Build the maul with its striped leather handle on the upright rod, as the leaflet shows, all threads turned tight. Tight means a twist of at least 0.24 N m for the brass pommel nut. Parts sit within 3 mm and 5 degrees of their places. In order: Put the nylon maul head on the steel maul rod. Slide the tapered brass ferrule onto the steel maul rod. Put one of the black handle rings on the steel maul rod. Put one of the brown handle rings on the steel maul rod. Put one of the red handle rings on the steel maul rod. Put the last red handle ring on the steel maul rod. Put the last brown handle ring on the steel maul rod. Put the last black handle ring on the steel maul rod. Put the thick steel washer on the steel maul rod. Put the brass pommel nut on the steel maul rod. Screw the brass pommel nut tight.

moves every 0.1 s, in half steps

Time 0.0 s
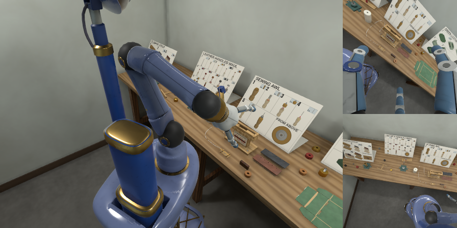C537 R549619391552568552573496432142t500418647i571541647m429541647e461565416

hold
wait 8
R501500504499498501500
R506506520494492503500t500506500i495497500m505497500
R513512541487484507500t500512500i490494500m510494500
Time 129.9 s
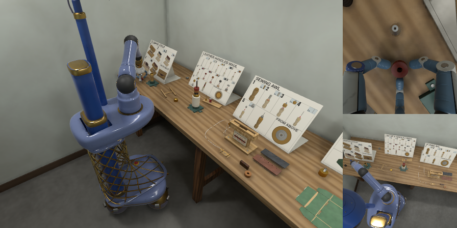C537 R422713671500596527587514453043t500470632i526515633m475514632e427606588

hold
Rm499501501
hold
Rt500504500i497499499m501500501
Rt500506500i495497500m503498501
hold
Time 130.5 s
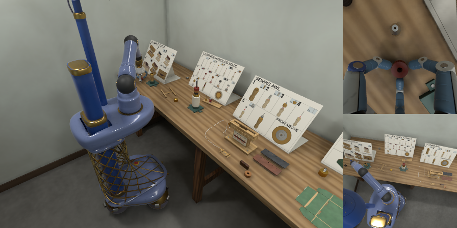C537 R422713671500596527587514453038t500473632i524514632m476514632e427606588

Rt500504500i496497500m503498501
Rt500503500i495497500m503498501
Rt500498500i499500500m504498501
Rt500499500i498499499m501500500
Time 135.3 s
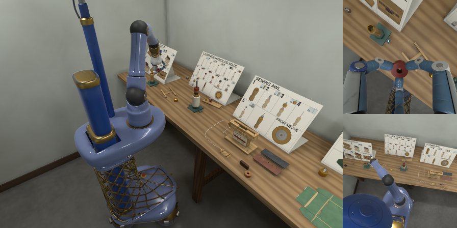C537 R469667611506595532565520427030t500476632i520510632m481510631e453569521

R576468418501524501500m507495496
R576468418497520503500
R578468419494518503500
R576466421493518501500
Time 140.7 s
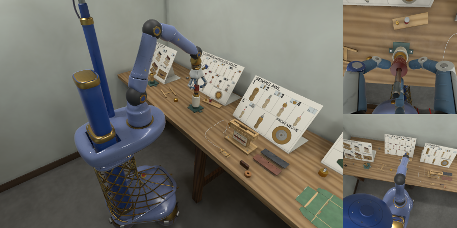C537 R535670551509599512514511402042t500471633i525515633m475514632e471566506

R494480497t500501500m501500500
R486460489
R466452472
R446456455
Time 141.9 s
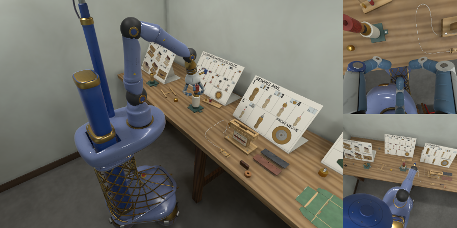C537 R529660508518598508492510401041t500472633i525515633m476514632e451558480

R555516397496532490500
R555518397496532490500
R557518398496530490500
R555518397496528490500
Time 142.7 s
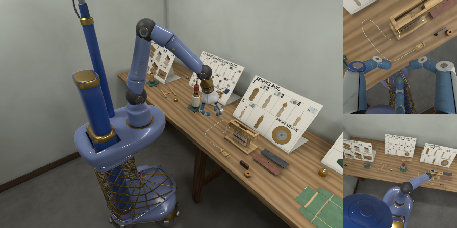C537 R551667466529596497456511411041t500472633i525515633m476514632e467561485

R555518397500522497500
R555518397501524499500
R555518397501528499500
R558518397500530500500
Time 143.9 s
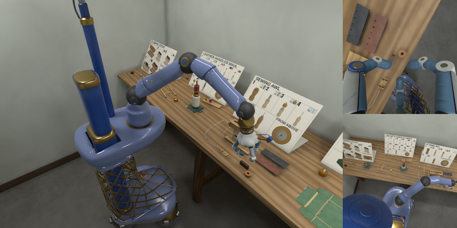C537 R583687407522597488416513447041t500472633i525515633m476514632e513593467

R517594466
R508594480
R503576492
R501554496
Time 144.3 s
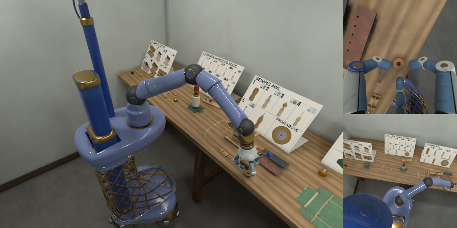C537 R585704403523596487416513447041t500472633i525515633m476514632e519604461

R500528500
hold
hold
hold
R501510501
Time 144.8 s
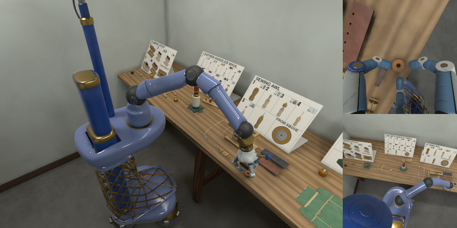C537 R585706403524596487416513447041t500472633i525515633m476514632e520606461

R503520503
R503526503
R500526503
R499522501
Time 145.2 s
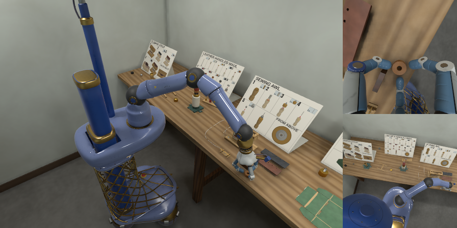C537 R585711404523596487416513447041t500472633i525515633m476514632e521609460

R500516500
R500510500
hold
hold
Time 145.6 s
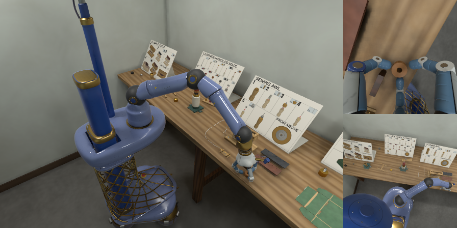C537 R585713404524596487416513447041t500472633i525515633m476514632e521610460

Rm499500501
Rt500503500i497498500m501499501
Rt500505500i495497500m503498501
Rt500505500m504498501
Rt500504500i495497500m504498500
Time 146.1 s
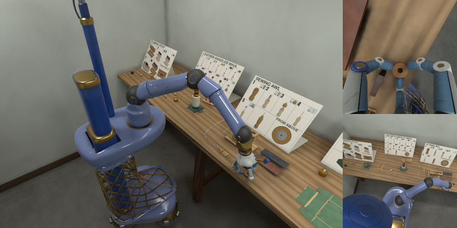C537 R585713404523596487416513447032t500476633i521512633m479512633e521610460

Rt500503500i495497500m504498500
Rt500499500i499500500m504497500
Rt500500499i497498498m502498499
Rt500503497i493496495m506497496
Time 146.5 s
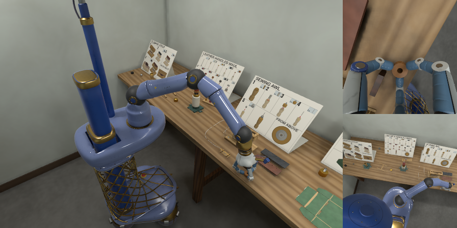C537 R585713404524596487416513447029t500477633i520511633m481511633e521610460

Rt500507496i490494493m509495494
Ri490495494m510495494
R500496500
R500484500i491495496
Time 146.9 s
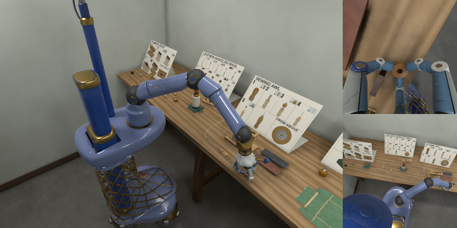C537 R585713404524596487416513447027t500478631i518511631m481510633e521610460

R500468500
R500446500
R501430499
R501416499
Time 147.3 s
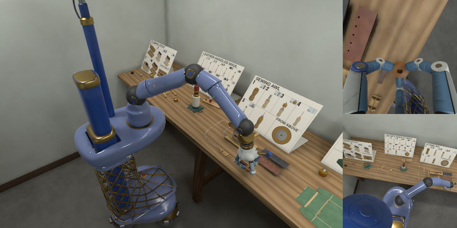C537 R585701404524596487416514447027t500478631i518510632m481510633e519604462

R501406501
R501406501
R500414500
R500432500
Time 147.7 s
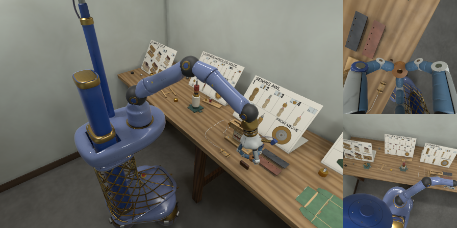C537 R585682404524596487416514447027t500478631i518510632m481510633e515596464

R500450500
R500474500500500500500
Rt500505498i492495496m510495493
hold
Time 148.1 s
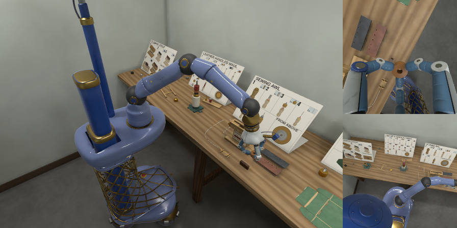C537 R585677404524596487416514447027t500478632i518510632m481510632e513594465

R500500500
hold
B501506500
B504517500
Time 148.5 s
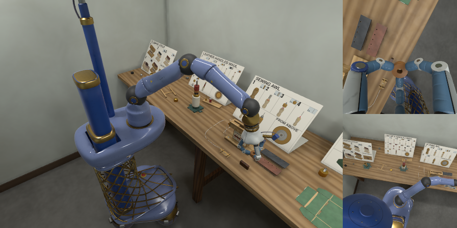C537 R585678405524596487416514447027t500478632i519510632m481510632e513594465

B507530500
B509540501
B511550501
B513557500
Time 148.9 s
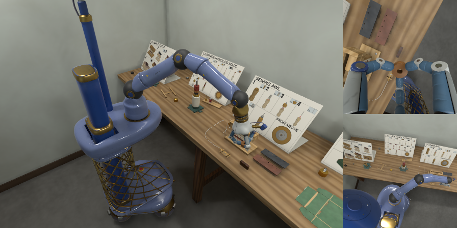C537 R578678423524596487416514447027t500478632i519510632m481510632e507594481

R500498503 B515562500
B515565501
B514565501
B514561501
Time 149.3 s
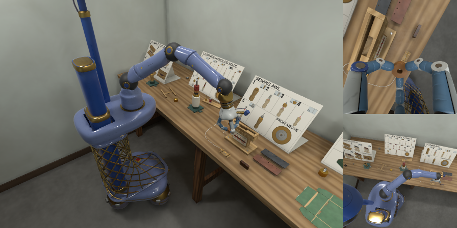C537 R567677449524596487416514447027t500478632i519510632m481510632e496594506

B513554501
B511546500
B508537500
B505525500
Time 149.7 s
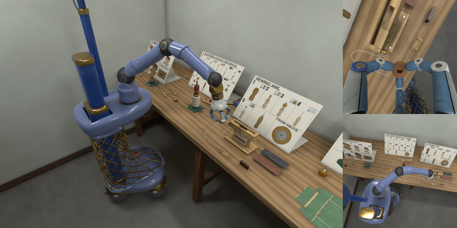C537 R560677466524596487416514447027t500478632i519510632m481510632e489594525

B503512500
hold
hold
Ri492495496m510495492
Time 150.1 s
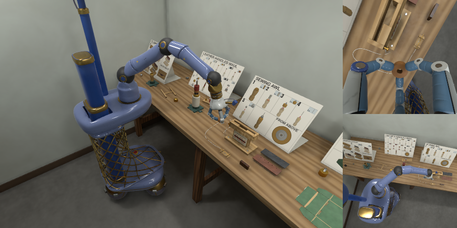C537 R560677467524596487416514447027t500478632i519510632m481510632e487594528

hold
hold
R492490520500498500500
R483480542501494501500
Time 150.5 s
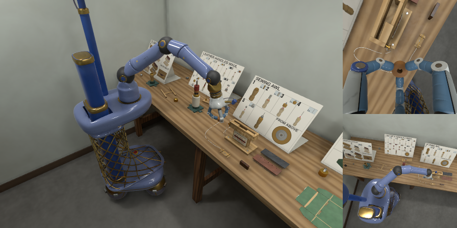C537 R559676470524596487417514446027t500478632i519510632m482510631e487593529

R475466568500490503500
R467458583501486504500
R463454596503482506500
R463452599503480506500
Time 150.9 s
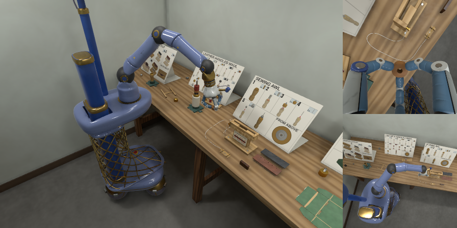C537 R552668488523597491423512437027t500478632i519510632m482510631e478581539

R462452600503478506500
R460452599504476507500
R460452599504476507500
R463452599504476507500
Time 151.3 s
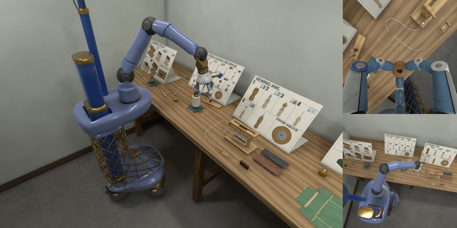C537 R544658509521598496434511426027t500478632i519510632m482510631e465571547

R462454600503476508500
R462458600503476508500
R460466605503478506500
R459476606503480506500
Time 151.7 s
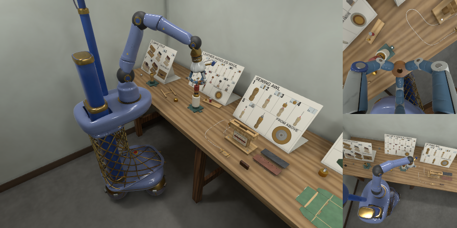C537 R536650530518598501447510416027t500478632i519510632m482510631e452564551

R460486605503482506500
R466494596503484506500
R473500575503488506500
R480502551
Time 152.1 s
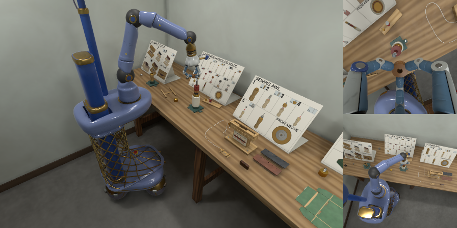C537 R529649548515599503455510411027t500478632i519510632m482510631e443562552

R490500524501498501500
Rm508494494
hold
R500500500
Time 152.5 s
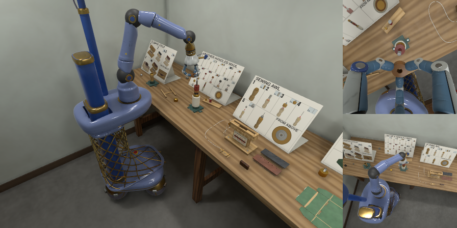C537 R528649550514599504455510411027t500477632i519510632m482510631e442561552

hold
Rt500504498i493496497m507496495
R499500501t500503499i495497498m506497496
R500500503
hold
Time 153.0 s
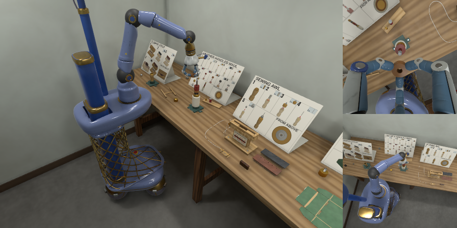C537 R528649550514599504455510411027t500477632i519510633m482510631e442561552

Rt500504498m505496496
hold
hold
R518502501500498500500
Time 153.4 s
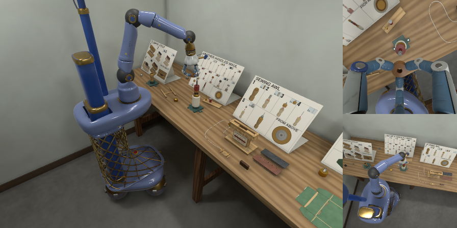C537 R528649550514599504455510411027t500477632i519510633m482510631e442561552

R535504501
R537510503
R523514503
R508516500501500499500
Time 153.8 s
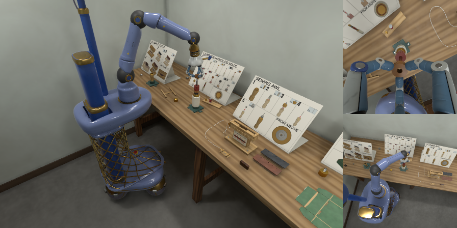C537 R534652551514599504456510411027t500477632i519510633m482510631e449564555

R503518500
R500524500
R500532500
R499546499
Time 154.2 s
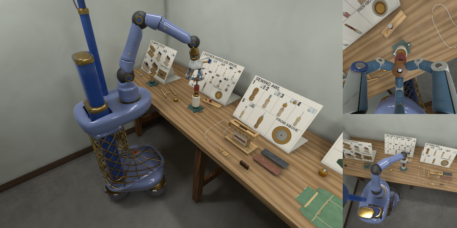C537 R535658551514599505456510411027t500477632i519510633m482509631e451565556

R500554500
R500546500i494496496m506498497
R500532500t500505497i493495496
R499516499m506497497
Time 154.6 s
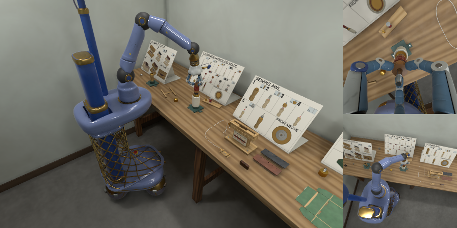C537 R535667551514599505456510411027t500477632i519509632m482509630e454567557

Ri492495496
Rt500506497i491495495m507496497
hold
Rt500505498i493496496m506497498
